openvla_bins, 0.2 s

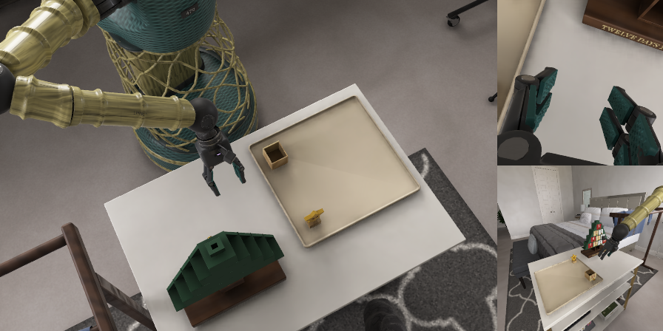R -60 42 1504, 25 72 65, -89 44 -14, 66. Base. Camera 1491, -6 -41 -91

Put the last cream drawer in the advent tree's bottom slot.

150 101 142 128 128 128 151 128 128 128
